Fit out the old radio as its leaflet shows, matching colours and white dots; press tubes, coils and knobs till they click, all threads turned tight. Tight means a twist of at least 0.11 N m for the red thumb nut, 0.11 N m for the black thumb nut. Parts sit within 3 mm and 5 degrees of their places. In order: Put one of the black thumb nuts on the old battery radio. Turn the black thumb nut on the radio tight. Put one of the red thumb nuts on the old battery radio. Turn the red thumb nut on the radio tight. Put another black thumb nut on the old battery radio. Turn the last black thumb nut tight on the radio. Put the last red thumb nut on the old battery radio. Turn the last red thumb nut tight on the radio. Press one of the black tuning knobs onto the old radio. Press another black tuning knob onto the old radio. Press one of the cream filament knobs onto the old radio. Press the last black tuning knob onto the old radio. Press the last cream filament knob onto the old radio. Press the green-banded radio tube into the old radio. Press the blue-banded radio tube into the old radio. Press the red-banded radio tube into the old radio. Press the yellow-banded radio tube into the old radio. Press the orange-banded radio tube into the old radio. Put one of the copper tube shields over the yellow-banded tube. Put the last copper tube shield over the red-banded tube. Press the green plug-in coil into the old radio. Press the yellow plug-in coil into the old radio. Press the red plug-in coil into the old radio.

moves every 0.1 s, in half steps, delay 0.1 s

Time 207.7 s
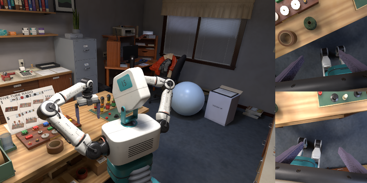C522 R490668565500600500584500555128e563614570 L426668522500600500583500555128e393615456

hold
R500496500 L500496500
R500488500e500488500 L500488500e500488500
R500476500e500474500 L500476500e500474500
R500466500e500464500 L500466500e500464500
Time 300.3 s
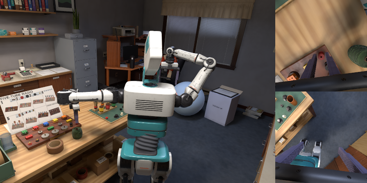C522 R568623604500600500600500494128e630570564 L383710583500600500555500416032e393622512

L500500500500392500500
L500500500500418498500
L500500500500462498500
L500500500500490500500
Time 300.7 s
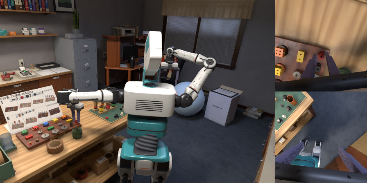C522 R568623604500600500600500494128e630570564 L383710583500600500597500476032e393621512

hold
hold
L500500500500502500488
hold
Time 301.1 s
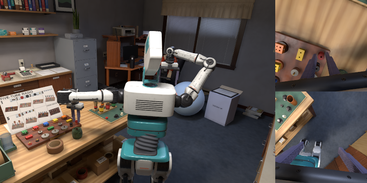C522 R568623604500600500600500494128e630570564 L383710583500600500598500480032e393621512

hold
hold
hold
hold
L500500500500524500495e500504500
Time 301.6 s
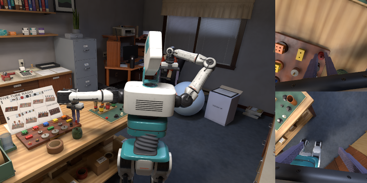C522 R568623604500600500600500494128e630570564 L383710583500600500598500480023e393621512

L500500500500568500500
L500500500500598500500e500506498
L500500500500606500500
L500500500500606500500
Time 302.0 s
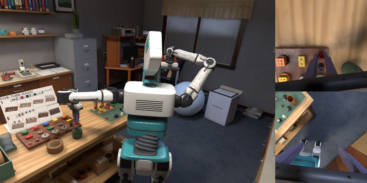C522 R568623604500600500600500494128e630570564 L383710583500600500580500440023e393622512

L500500500500608500500e500498500
L500500500500608500500
L500500500500608500500e500500500
L500500500500608500500
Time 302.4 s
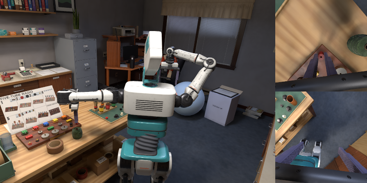C522 R568623604500600500600500494128e630570564 L383710583500600500510500401023e393622512

L500500500500608500500e500500500
L500500500500606500500
L500500500500606500500e500504498
L500500500500608500500
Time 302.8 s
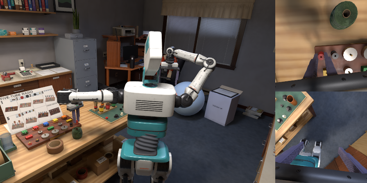C522 R568623604500600500600500494128e630571564 L383710583500600500434500425023e393621512

L500500500500608500500
L500500500500608500500e500500500
L500498500500608500500
L500498500500608500500
